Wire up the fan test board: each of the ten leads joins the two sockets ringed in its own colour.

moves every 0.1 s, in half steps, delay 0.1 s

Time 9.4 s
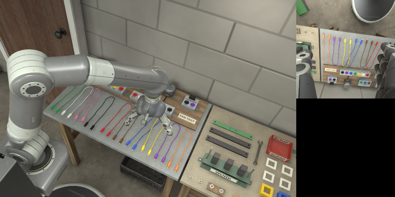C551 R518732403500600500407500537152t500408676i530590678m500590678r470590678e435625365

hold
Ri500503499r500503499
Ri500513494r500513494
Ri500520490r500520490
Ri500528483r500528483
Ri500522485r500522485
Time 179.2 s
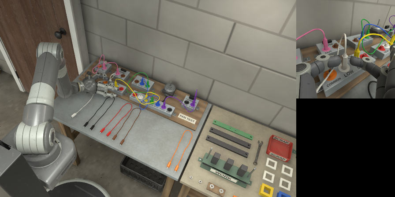C551 R458804532586518547548500412018t500478658i530611668m500519660r470608669e405698468

R439436453488508510500i500508494r500511491
R432440434478514519500e500396465
R427460419465516524500i500507494e514402461
R426484409456516527500i500505496r500502498e523418462
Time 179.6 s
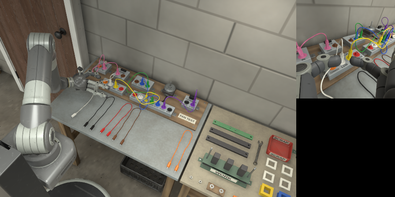C551 R445792522587528541544496410017t500479658i530616664m500519660r470622659e401680462

R428498406449508527500i500505496e530434467
R433504409445500528500i500505496e539444468
R443510414447494534500i500505496e554452470
R449516423451490541500i500504496e570456470
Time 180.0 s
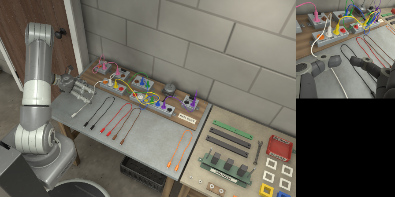C551 R429791501580556522543472414017t500479658i530621661m500519660r470624657e407665455

R458524431459488547500e587464469
R462530440465490553500i500503497e603476469
R469538449471492558500i500505496
R475548457476490561500
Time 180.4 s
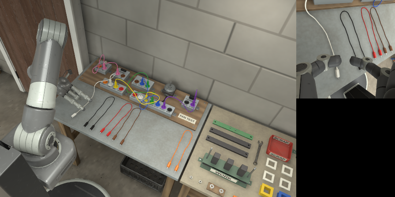C551 R418796485555583506561465429017t500479658i530621660m500519660r470624657e424657448

R482562466480490562500i500503497
R487570475483492557500
R491568484490494538500e595568498
R493560491497498518500e547556512
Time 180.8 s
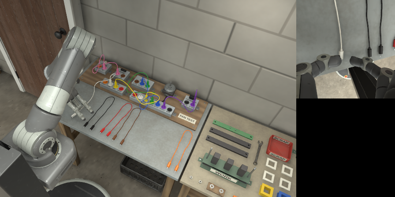C551 R413809477516599495577484438017t500479658i530625657m500519660r470624657e451664444

R495536497
R498512501
hold
hold
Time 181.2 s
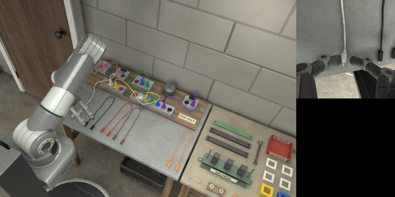C551 R412817476509599493578489439017t500479658i530625657m500519660r470624657e456671446

R500512500500498500500
R500526500500496500500
R502526499
R502518499
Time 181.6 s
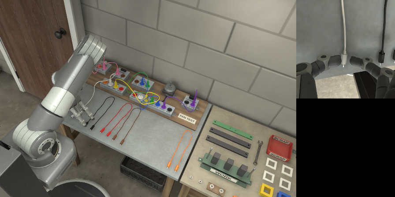C551 R412820476509599493579489440017t500479658i530625657m500519660r470624657e456673447

R500510500
R500506500
R500502500
hold
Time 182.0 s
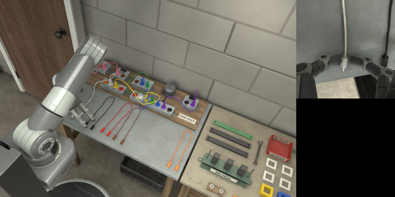C551 R412823476509599493579489440017t500479658i530625657m500519660r470624657e456675448

hold
Rt500505500m500495500
hold
Rm500495500
Rt500504500m500495500
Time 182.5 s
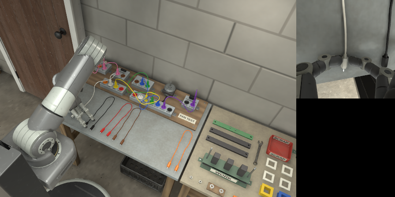C551 R412823476509599494579489440011t500482658i530625657m500516660r470624657e456675448

Rm500495500
Rt500500499i500499501m500498499
Rt500501498i500496504m500496497r500496503
Rt500503498i500493506m500494497r500495504
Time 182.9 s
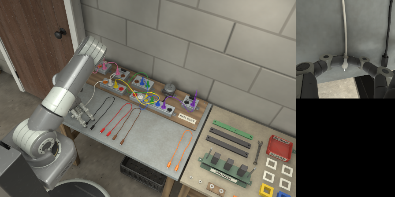C551 R412823476509599494579489440006t500483658i530625657m500513661r470624657e456675448

Rr500495504
Rt500504499i500497503r500497503
Rt500504498i500496503m500493497r500496503
Ri500495504m500493496r500495504
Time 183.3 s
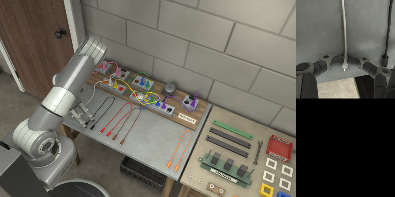C551 R412823476509599494579489440005t500484658i530619662m500513660r470619661e456675448

Rt500505498m500492496r500493505
R500496500t500505497i500495503m500491495r500494504
R500490500t500506497m500490495r500494504
R500482500i500496502m500489494r500494504
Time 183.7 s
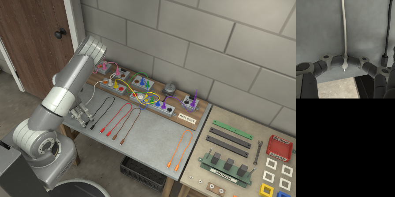C551 R412822476509599494579489440005t500484658i530612667m500512660r470612666e456675448

R502476499t500507497i500493504r500495504
R509460502501502498500t500507496i500492505m500488493r500494504
R518436505505504495500t500508496i500492504m500487493r500493504e497446466
R535418513512508484500i500494503m500486492r500494503e481426455
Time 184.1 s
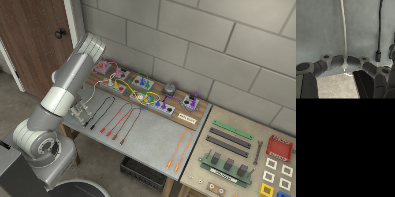C551 R413815477510599495579489439005t500484658i530605671m500512660r470606671e456670445

R557414517518512474500t500509495i500495503m500485491r500494503
R578424526522516467500i500496502r500495503
R594438532525518462500i500496502r500495503
R599456533526520459500
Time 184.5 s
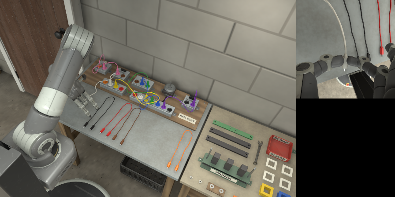C551 R428797481530595507569483430005t500484658i530598674m500512661r470599675e448653435

R599470534527520457500i500497501r500497501e458490514
R597482535529520456500e467512530
R600490536529520456500e468528542
R602496536529520456500e471544554
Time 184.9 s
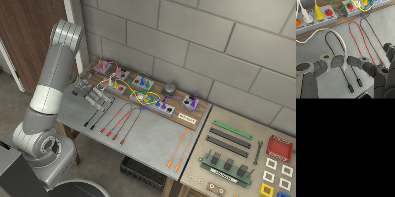C551 R451791489559579518552481417005t500484658i530595676m500512661r470595676e440649436

R606498537531520454500e474560563
R611504539531522454500e476574569
R613508541531520454500e478588571
R615512540529518456500e485594565
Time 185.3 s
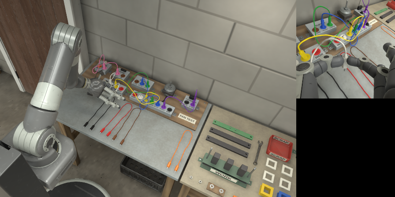C551 R475790497583551521531487406005t500484658i530595676m500512661r470595676e435661448

R615516538526518459500e493604558
R610524538521516465500e505606548
R601534534518510474500e517600537
R582540525512506482500e521582523
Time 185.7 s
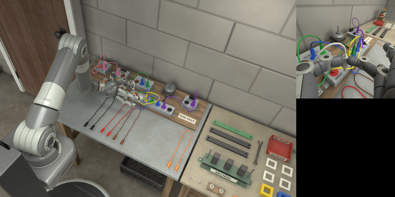C551 R500793505596523516517497401005t500484658i530595676m500512661r470595676e434681460

R554542514
R529534506
R511518501
hold
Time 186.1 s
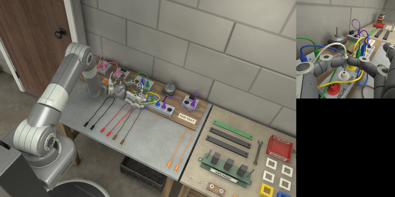C551 R510800508598517514515500401005t500484658i530595676m500512661r470595676e438695464

hold
hold
R502508501
R502514501
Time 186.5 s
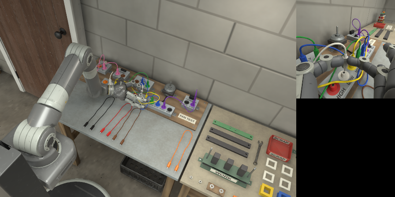C551 R510800508597517515515500401005t500484658i530595676m500512661r470595676e438696464

R502514501
R500508500
R500506500
R500506500
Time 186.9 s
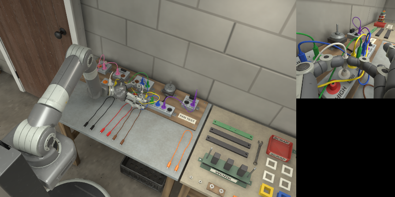C551 R510803508597517515515500401005t500484658i530595676m500512661r470595676e438698464

R493506498
R484504496
R487504497
hold
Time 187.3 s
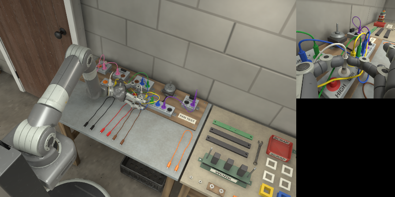C551 R509803508597517515515500401005t500484658i530595676m500512661r470595676e438699465

hold
hold
hold
hold
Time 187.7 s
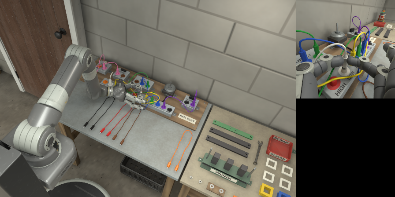C551 R509803508597517515515500401005t500484658i530595676m500512661r470595676e437699465

hold
hold
hold
hold
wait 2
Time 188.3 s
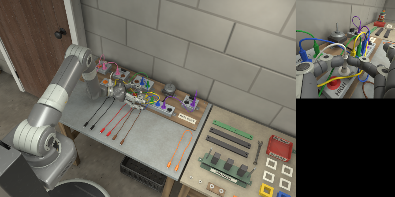C551 R509803508597517515515500401005t500484658i530595676m500512661r470595676e437699465

hold
hold
hold
hold
hold
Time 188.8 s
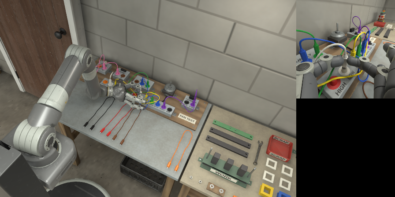C551 R509804508597517515515500401005t500484658i530595676m500513661r470595676e437699465

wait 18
Rt500515491i500502499m500477485r500502499
R498502499t500520487m500470478
R496504499i500501500m500469477r500501500
R496508499t500520486i500500501r500499500
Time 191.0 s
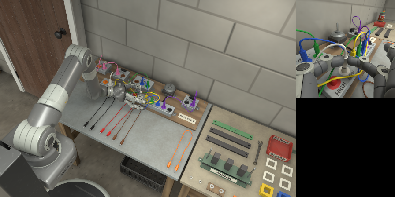C551 R509804508597517515515500401004t500484659i530596675m500512661r470596675e437699465

R496510499t500521486i500499501
R496510499m500468476
R496512499
R496516499
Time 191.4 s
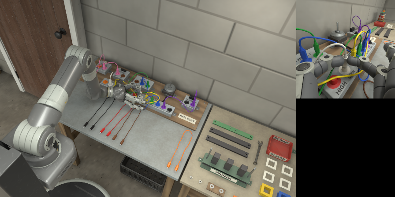C551 R509805508598516515515500401004t500485659i530595676m500512661r470595676e437700465

R495516497
R495516497
R495518497
R495522497
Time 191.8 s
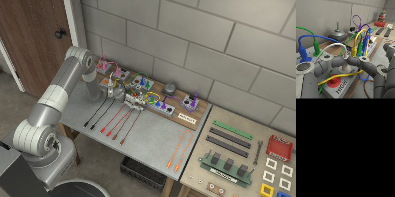C551 R509806508598516515515500401004t500485659i530595676m500513662r470595676e437702465

hold
hold
R495516497
R495512497
hold
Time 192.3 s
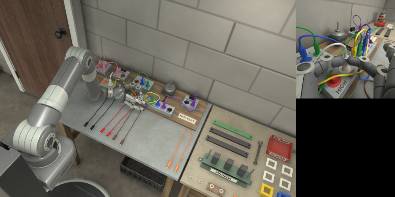C551 R509806508598516515515500401004t500485659i530595676m500513662r470595676e437702466

hold
R498506499t500518487i500502499m500470478r500503499
R498500501t500508493i500514493m500484488r500514493
Rt500496499i500521487m500502496r500519490
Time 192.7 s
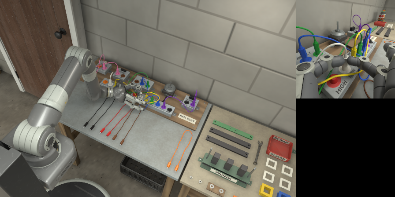C551 R509806508597517515515500401004t500485659i530596676m500513662r470596675e437701465

Rt500491501i500525483m500509499r500522486
Rt500490501i500516489m500510499r500518487
R498498499t500491500i500510492
R493494498t500494499m500503500r500506495e503490497
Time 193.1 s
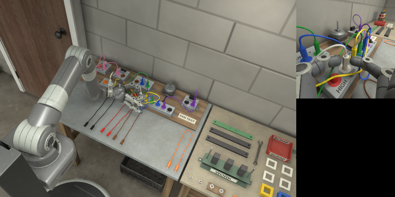C551 R508806508597517515515500401019t500478659i530623659m500521660r470621660e437701465

R482484497i500502498
R463462494t500498499i500505496m500499500
R445442490501498504500e480436489
R440442479499494519500i500503497e509400466
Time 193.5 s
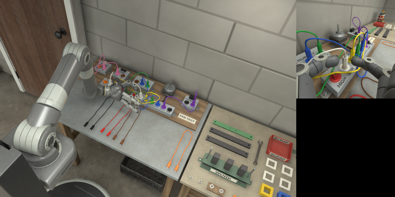C551 R502800507597518515516500401024t500474657i530623658m500522660r470625657e435696465

R440448471500486535500t500500501e532376443
R442462462501480548500t500502501e543366424
R440476457501476554500t500503501e551374407
R441486454499474556500e556388395
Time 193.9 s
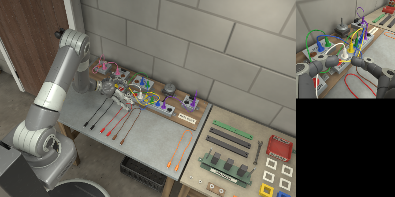C551 R488791501586543527527507404024t500474658i530625657m500521660r470625657e439671454

R443492454499472556500
R446496455499472554500t500501500
R446500455496474553500
R443502454493474548500
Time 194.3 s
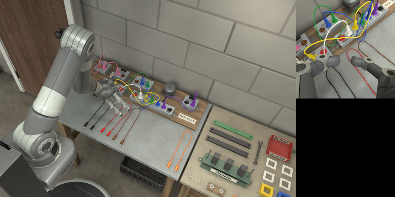C551 R475790492556572541540520411022t500476658i530625656m500521660r470625657e450650431

R438502451488474545500
R430506445480468541500
R424508443476462532500
R432512449475462522500
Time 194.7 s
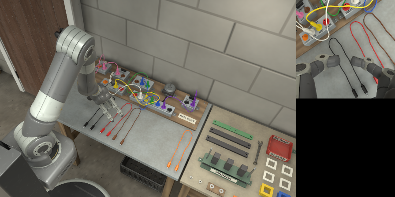C551 R460791481522589540551524418022t500476658i530625656m500521660r470625657e452640415

R445514461478464510500
R456516469480464503500
R461516472482466501500
R464516475483468499500
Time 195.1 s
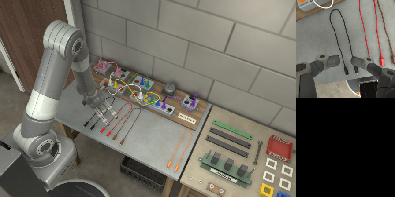C551 R448794472507595530571516431022t500476658i530625656m500521660r470625657e443636415

R469516478482470497500
R471518479482468495500
R467526480481464493500e430512545
R466532476481462491500e434520548
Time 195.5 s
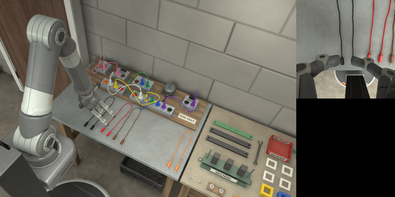C551 R441798467504598519586506450022t500476658i530625656m500521660r470625657e428636423

R468542476476458488500e429532557
R467556478471452487500e416548569
R470568483474456489500
R481568491485476492500
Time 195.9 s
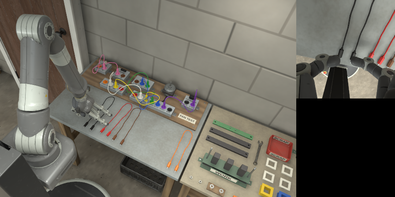C551 R434809462508600502598493481022t500476658i530625656m500521660r470625657e414643436

R492552492
R497524497
hold
hold
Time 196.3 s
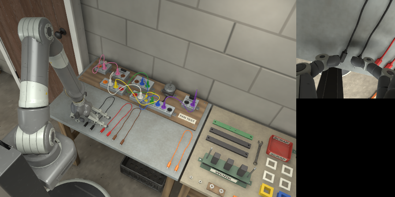C551 R432817461510599499599489487022t500476658i530625656m500521660r470625657e409653446

R499500498
R499506498500498500500
R499518498
R500526500500498500500
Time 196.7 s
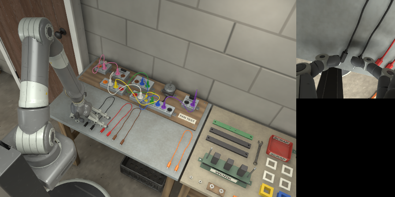C551 R432818461511599499599489488022t500476658i530625656m500521660r470625657e409653446

R500522500
R502514499
R500508500
hold
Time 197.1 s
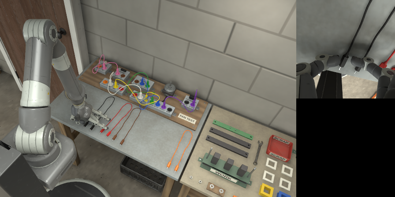C551 R432823461511599499599489489022t500476658i530625656m500521660r470625657e411657449

R500502500
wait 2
Rt500503500m500497501
Rt500505500m500495501
Rm500495500
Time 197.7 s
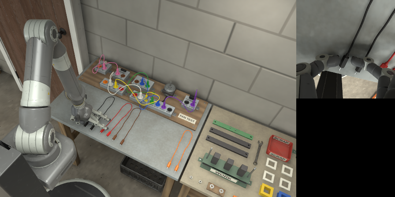C551 R432823461510599499599489489021t500477658i530625656m500521660r470625657e411657449

Rt500504500m500494500
Rt500504500m500494500
Rm500495500
Rt500500499i500499501m500498498
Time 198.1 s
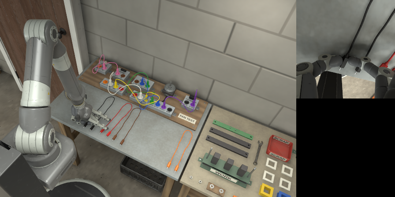C551 R432823461510599499599489489010t500481658i530625656m500515661r470625657e411657449

Rt500501498i500495504m500495497r500497502
Rt500503498i500493506m500494497r500496504
Rt500504498i500493506r500496504
Ri500493505m500495498r500493506
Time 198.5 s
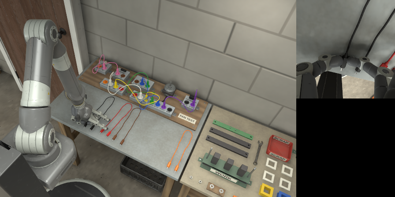C551 R432823461510599499599489489007t500482658i530621660m500512660r470622659e411657449

Rt500504498i500493505m500494497r500495504
Rt500504498i500493505m500493496
Rt500505498i500494504m500492496r500499500
R500494500i500494504m500491496
